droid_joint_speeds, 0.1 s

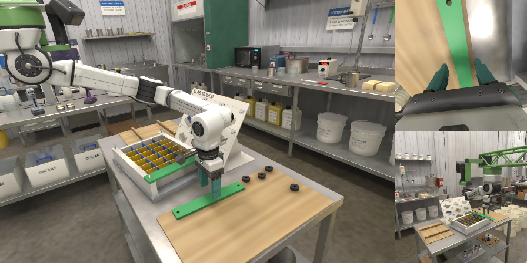R joints 2 69 92 73 -70 -82 -74, 715 -374 58, 0 0 -100, 5 100 0, 62. Torso joints 527. Base. Camera 385 -888 526, 46 79 -39, 85 -53 -7

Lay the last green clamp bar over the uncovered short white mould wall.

[0.02, -0.08, 0.02, -0.10, 0.06, 0.07, 0.05, 0.34, -0.001, 0.000, 0.000, 0.00]
